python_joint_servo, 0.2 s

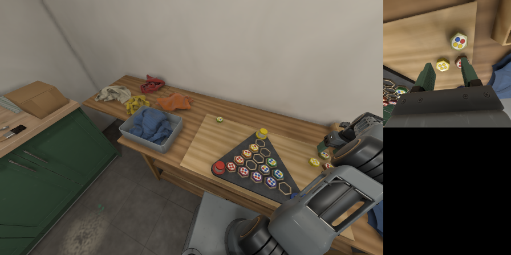R joints 33 46 65 0 69 -30, 544 -309 93, -1 0 -100, -4 -100 0, 56. Torso joints 511. Base. Camera 12 194 635, 60 23 -76, 36 -93 0
arm.servo_j([0.568, 0.798, 1.141, -0.003, 1.213, -0.523])
arm.gripper.move(0.056)
torso.move(0.511)
base.move(0.000, 0.000, 0.000)

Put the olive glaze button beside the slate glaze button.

arm.servo_j([0.590, 0.966, 0.914, -0.003, 1.271, -0.545])
